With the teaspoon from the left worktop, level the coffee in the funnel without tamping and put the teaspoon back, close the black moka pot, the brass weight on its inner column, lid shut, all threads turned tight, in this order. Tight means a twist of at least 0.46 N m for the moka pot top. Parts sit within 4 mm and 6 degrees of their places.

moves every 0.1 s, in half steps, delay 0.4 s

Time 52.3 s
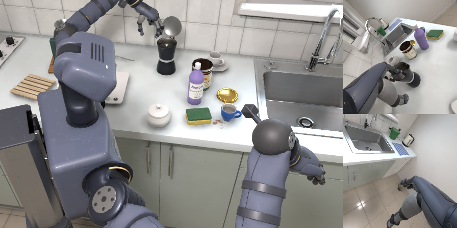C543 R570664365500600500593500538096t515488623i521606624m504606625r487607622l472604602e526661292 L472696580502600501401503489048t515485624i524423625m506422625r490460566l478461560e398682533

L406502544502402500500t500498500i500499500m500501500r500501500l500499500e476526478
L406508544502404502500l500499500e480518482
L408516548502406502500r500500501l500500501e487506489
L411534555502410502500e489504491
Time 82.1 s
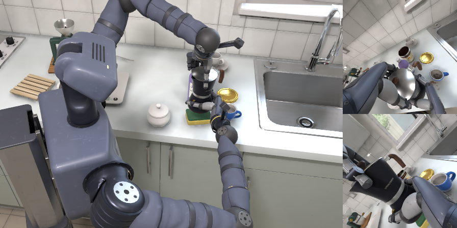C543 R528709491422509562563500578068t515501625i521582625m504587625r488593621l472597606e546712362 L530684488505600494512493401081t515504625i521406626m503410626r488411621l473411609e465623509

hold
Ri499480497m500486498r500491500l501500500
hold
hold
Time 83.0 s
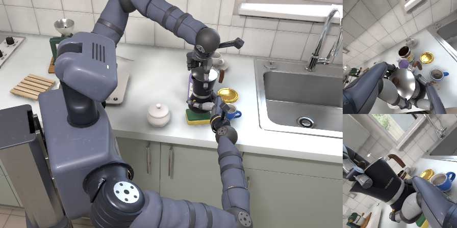C543 R528709491422509563563499578064t515504625i521581625m504586625r487591621l471589609e546713362 L530684488505600494512493401081t515504625i521406626m504410626r488411621l473411609e465623509

L498496504500592500500
L498496504500594498500e439532555
Rl502500500 L502496502500594498500
L504496500502592498500
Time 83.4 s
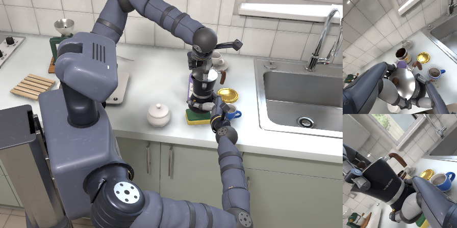C543 R528709491423508563563499578064t515504625i521581625m504586625r487591621l471589609e546713362 L531684488502600493486494401081t515504625i520406626m504410626r488411621l473411609e460625513

L504496500502592498500e450552545
L502496500500592498500t498475502
L502496500500594498500
L504496500500594498500e481546526
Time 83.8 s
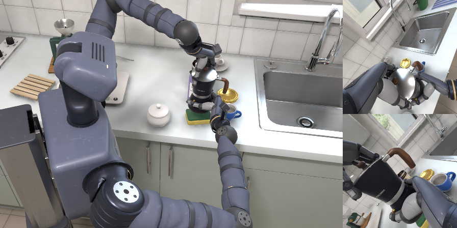C543 R528709491423509563563499578064t515504625i521581625m504586625r487591621l472589608e546713362 L531684489497600493426493433081t515504625i520406626m504410626r488411621l473411609e449634525

L504496498502592498500
L504496496502592498500
L504498496500592500500
L504498496500594500500e536522500
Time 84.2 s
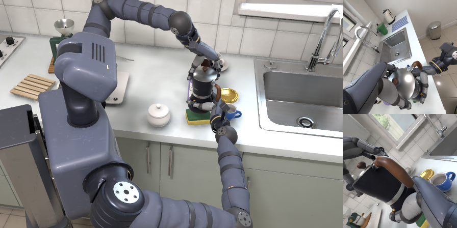C543 R528709491423509563563500578064t515504625i521581625m504585625r487591621l472589608e546713362 L531684489493600496400493495081t514504625i520406626m504410626r488411621l473411609e442645532

L501498494500594498500
Rt501527499l503501500 L501496492500588498500
L499496492498558500500
Lt492475502i502514502
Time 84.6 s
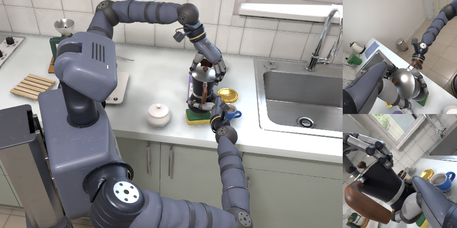C543 R528709491423509563563500578064t515503625i521581625m504585625r487591621l471589609e547712362 L532684489492600501419493558081t516504625i519406626m503410626r488411621l473411609e447651534

Rt504527500i499483498m500488498r501492500l503501500 L496498496500508500500
Lt489475502i503515502m503510499
hold
Rt503520500i499487499m500491499r500494500l502500500 Lt487472501
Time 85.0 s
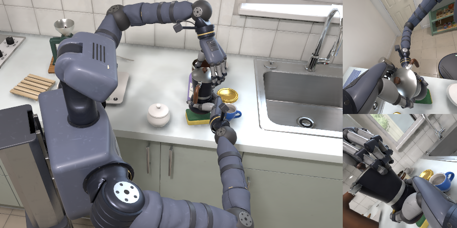C543 R528709491424508564564499577063t514504624i521580625m504585626r487590621l472591608e547712362 L533684488494600503448494585080t520504625i518406626m503412626r488411621l473411609e454654533

Rt501507501i500495500m500497500r500498500l501500500 L495498494500504502500
Rt500499500i500501500m500502500r500501500l500501500 L496498496500500502500
Rt500498500i500502500m500504500r500502500l501502499 L494498499502496500500t491472501i502516501m502512498
Rt501498500i499502500m500504500r500503500l501503499 L496498500502494500500
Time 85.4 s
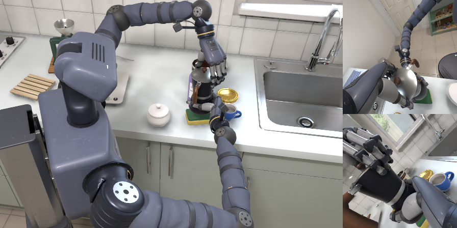C543 R528709491424508564564499576063t514504624i521580625m504584626r488590621l471593608e547712362 L533684488494600504448494585081t517505625i519406626m504411627r488411621l473411609e454654533

Rt501497500i500503500m500504500r500503500l501504498 L498498500500494500500t498473502i499516501m501514498
Rt502489499i500518500m500513500r500509500l501508496 L500498500500494500500t502473502
Rt502486498i500526497m500518499r500513500l502509495 Lt505473502m500514498e496492498
Rt501491499i499518498m500514499r500509500l502509495 L498496498t507473503i497515501
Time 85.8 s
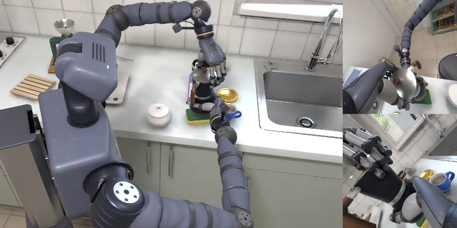C543 R528709491423508563563500577070t513501624i522584625m504587626r488594621l470594607e547712362 L533684488494600504445493583080t507503625i523407626m505410627r488411621l473411609e453654533

Ri499505499r500504500l503507496
R500498498i500498501m500502500l503507495 Lt506473503m499514499
R507498493r500501500l503507495
R518496484
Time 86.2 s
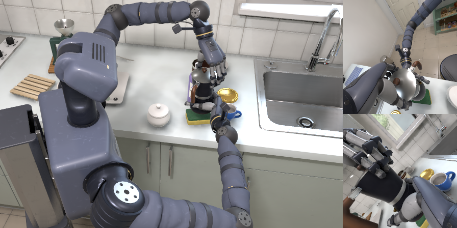C543 R528709491422508562563500578096t515487623i521608623m504604625r488606621l471602604e546713362 L533684488494600503443494582080t509503625i523407626m505410627r488411621l473411609e452653533

R535494470l502504497 Lt504472502
R550492459l500501499e500504466
R563494447l499498502e500504460
R572492440l498497502
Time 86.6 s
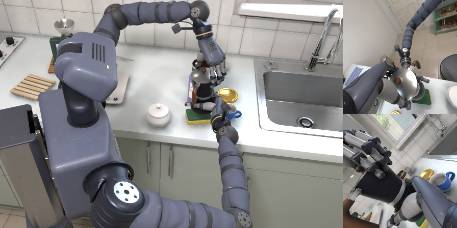C543 R529708490422508562562500578096t515488623i521606624m504607625r488607621l473608600e546713361 L533684488494600503443494582081t513504625i521406626m504411627r488411621l473411609e452653533

R574492438 L500494498498500502500
R568492443
R554494456
R533494472l500499501 Lt500472502i499516501m501512498
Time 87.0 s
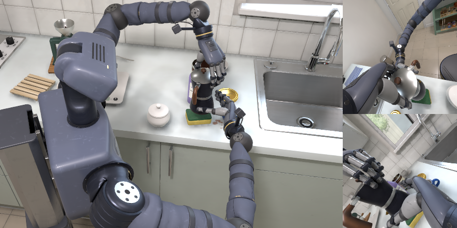C543 R542707479422509562563500578096t515487623i521606624m504607625r488607621l473606601e546714353 L532684488494600504443493582080t516504625i521406626m504411627r488411621l473411609e452653533

R515496486
Rl500500501
hold
Lt499472502
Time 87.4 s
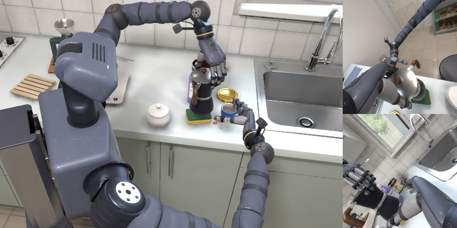C543 R554706470422509562563500578096t515487623i521606624m504607625r488607621l472605602e546715348 L533684488493600503443493582080t516504625i521406626m504411627r488411621l473411609e452653533

hold
L492492503500498500500
L486486505500496500500
L477480510500494502500
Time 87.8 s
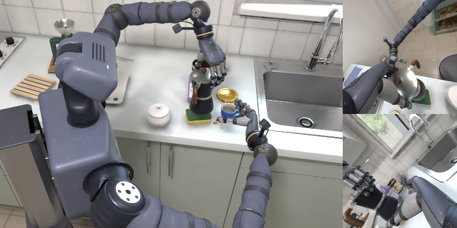C543 R555706469422509562563500578096t515487623i521606624m504607625r488607621l472603603e546715347 L533684488493600503443494582080t515504625i521406626m504411627r488411621l473411609e452653533

L469474515500494502500
R500498498 L458466522502492502500
L451462527502488502500
L443468534500486504500
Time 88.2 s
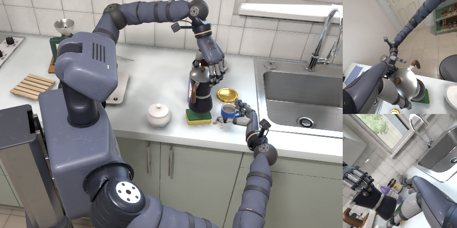C543 R555706469422509562563500578096t515487623i521606624m504607625r488607621l472603603e546715347 L530683490492600503441493580080t514504625i521406626m504411627r488411621l473411609e450653533

L440474542500486504500
L439482549500484504500e437512509
L437488553500482502500e434516507
L435496557500482502500e434526507
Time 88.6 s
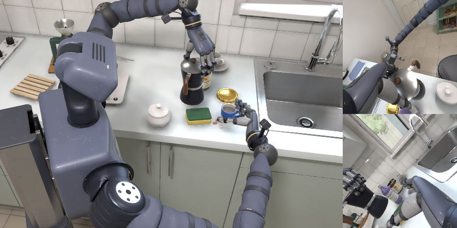C543 R555706469422509562563500578096t515487623i521606624m504607625r488607621l472603603e546715347 L520676496491600503435491575080t514504625i521406626m504411627r488411621l473411609e440653535

L436500561502482502500e436532505
L436502561500480504500e440536502
L438504561500480504500e446534500
L446506562500482502500e449532497
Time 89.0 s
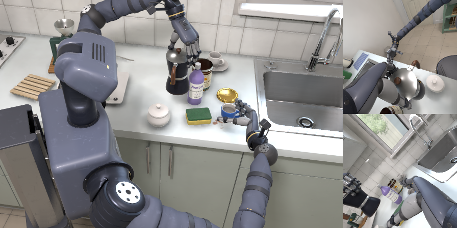C543 R555706469422509562563500578096t515487623i521606624m504607625r488607621l472603603e546715347 L507675507489599502426490566080t514504625i521406626m504411627r488411621l473411609e426658537

L454508565500482502500e459528496
L469514568500482502500e467524495
L481520570500484502500
L497524573502484502500
